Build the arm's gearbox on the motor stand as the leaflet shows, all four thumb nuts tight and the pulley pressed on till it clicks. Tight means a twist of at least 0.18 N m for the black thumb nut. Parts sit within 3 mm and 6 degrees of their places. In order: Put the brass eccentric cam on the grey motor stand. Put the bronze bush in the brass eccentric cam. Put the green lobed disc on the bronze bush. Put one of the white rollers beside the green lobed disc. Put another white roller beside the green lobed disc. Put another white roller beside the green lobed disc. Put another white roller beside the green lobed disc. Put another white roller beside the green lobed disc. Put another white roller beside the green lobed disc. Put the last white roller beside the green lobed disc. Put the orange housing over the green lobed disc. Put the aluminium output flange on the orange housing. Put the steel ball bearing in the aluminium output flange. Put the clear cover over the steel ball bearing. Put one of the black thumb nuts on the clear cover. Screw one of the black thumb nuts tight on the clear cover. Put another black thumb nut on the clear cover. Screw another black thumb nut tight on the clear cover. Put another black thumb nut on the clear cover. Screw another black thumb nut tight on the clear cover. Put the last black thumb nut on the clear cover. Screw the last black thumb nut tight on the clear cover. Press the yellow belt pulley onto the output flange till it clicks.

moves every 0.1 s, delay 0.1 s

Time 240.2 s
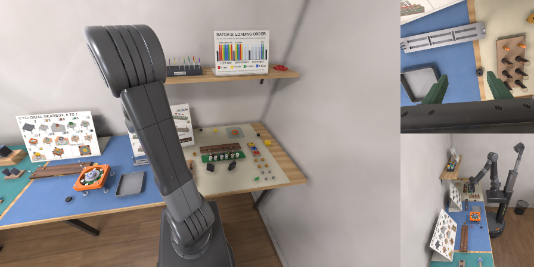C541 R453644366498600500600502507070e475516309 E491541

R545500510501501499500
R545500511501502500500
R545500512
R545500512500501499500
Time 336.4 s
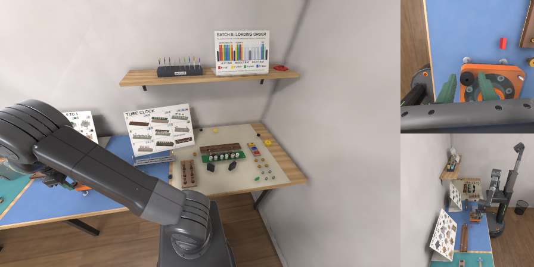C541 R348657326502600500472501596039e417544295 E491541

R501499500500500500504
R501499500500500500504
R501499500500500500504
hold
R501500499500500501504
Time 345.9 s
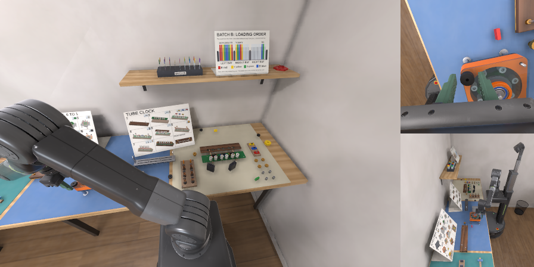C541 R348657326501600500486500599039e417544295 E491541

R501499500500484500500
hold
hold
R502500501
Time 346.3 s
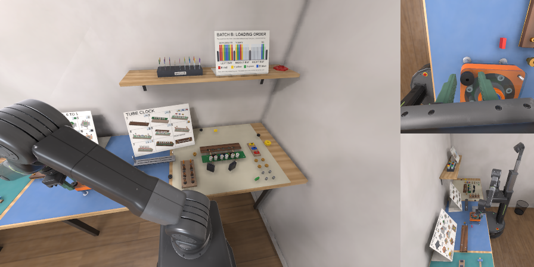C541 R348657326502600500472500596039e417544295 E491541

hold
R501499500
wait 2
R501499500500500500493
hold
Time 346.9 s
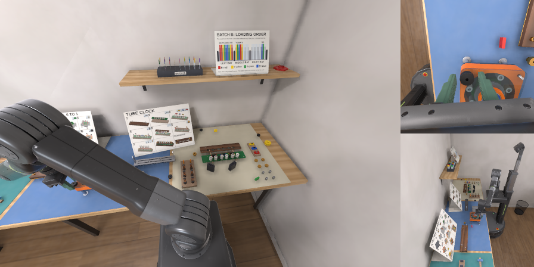C541 R348657326502600500472500596039e417544295 E491541

hold
R501500500500500500493
hold
R501500500500500500493
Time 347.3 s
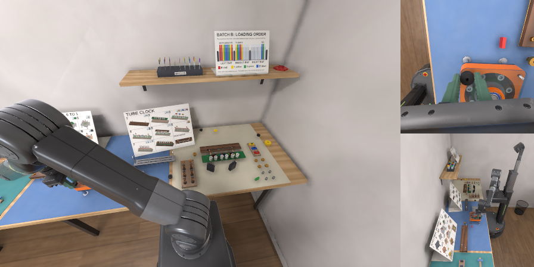C541 R348657326502600500472500596025e417544295 E491541

hold
hold
hold
R501499500
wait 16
R501499500500504500500
R501499500500518500500
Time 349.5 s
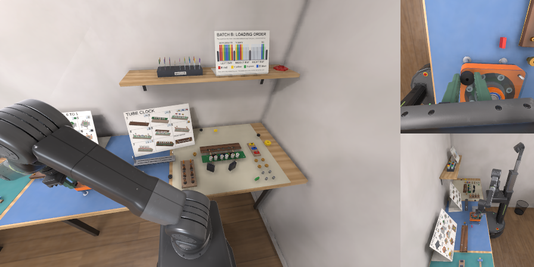C541 R348657326502600500475500597025e417544295 E491541

R501499500500532500500
R501499500500538500500
R501499500500539500500
R501499500501539500500
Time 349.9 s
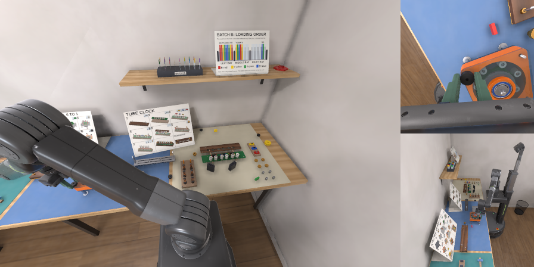C541 R348657326502600499527500596025e417544296 E491541

R501499500501539500500
R501499500500539500500
R501499500500539500500
R501499500500539500500
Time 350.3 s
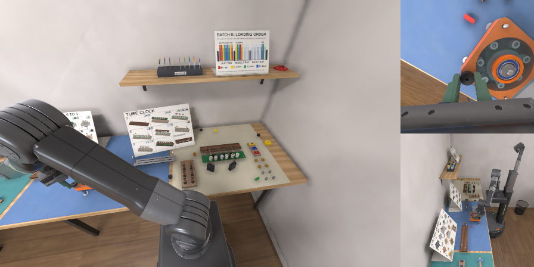C541 R349661334501600499577500563025e417548304 E491541

R501499500501539500500
R501499500501539500500
R501499500500539500500
R501499500500539500500
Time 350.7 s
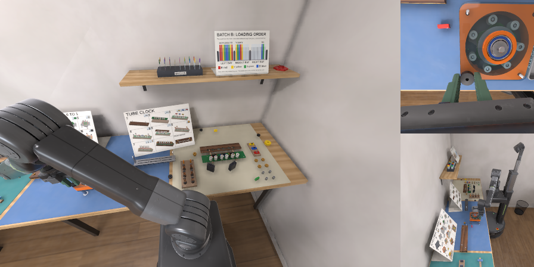C541 R349661334500600499600500509025e418548304 E491541

R501499500500539500500
R501499500500540500500
R501499500500540500500
R501499500500539500500
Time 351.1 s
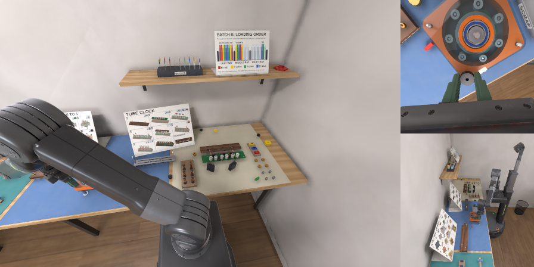C541 R349661334499600499587500451025e418548304 E491541

R501499500500539500500
R501499500500539500500
R501499500500539500500
R501499500500535500500
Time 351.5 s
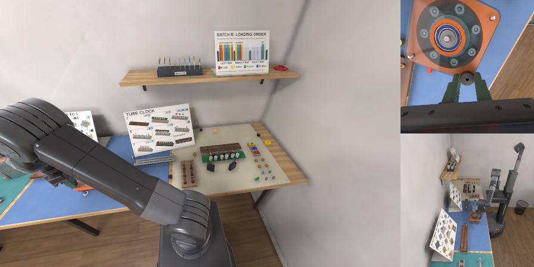C541 R349657326499600499545500411025e418544296 E491541

R501499500500521500500
hold
hold
R501499500500500499514
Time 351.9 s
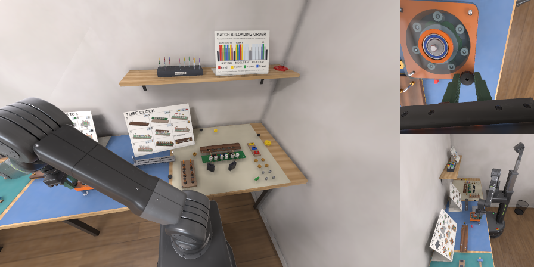C541 R348657326499600499528500404025e418544296 E491541

hold
hold
hold
hold
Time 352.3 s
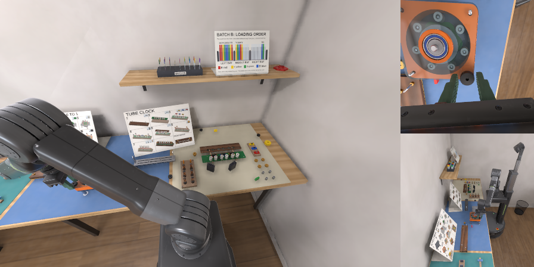C541 R349657326500600499528500404039e418544296 E491541

hold
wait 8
R501499499500500501493
hold
hold
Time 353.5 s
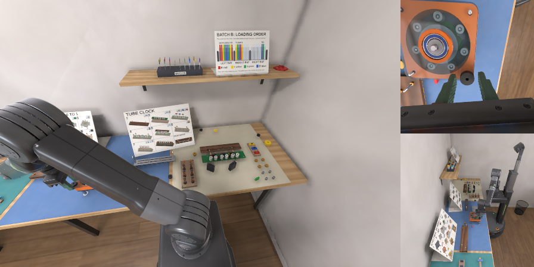C541 R348657326499600499528500404039e418544296 E491541

R501500500500500500504
R501500500500500500493
hold
hold
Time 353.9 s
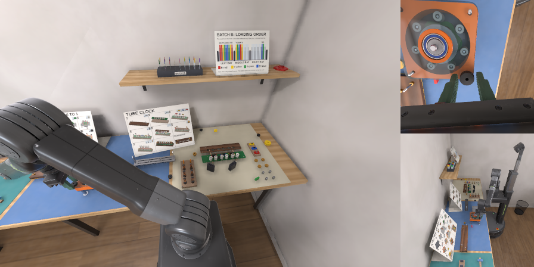C541 R348657326499600499528500404033e418544296 E491541

hold
R501499500500500500493
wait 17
R501499500500500500514
hold
hold
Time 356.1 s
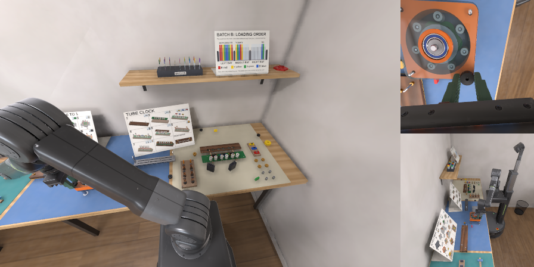C541 R348657326499600500528500404025e418544296 E491541

hold
hold
hold
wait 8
R501499500500497500500
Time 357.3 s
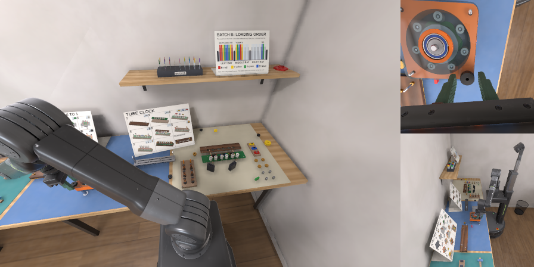C541 R348657326499600499528500404039e418544296 E491541

R501499500500486500500
R501500499500475501500
R501500499500470501500
R501499500501469500500
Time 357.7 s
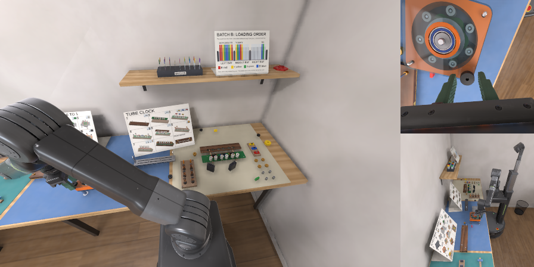C541 R348657326498600499557500418039e418544296 E491541

R501499500501470500500
R501499500500470500500
R501499500500470501500
R501499500500470501500
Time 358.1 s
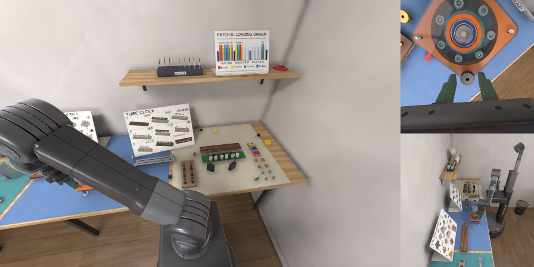C541 R348657326498600499588501452039e418544296 E491541

R501499500500470500500
R501499500500470500500
R501500500500470500500
R501499500500470501500
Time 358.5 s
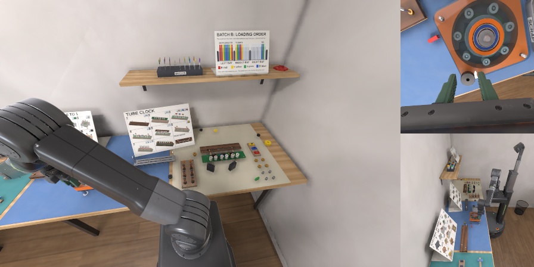C541 R348657326499600499600501496039e418544296 E491541

R501499500500469501500
R501499500501469500500
R501500499501470500500
R501500499500470500500
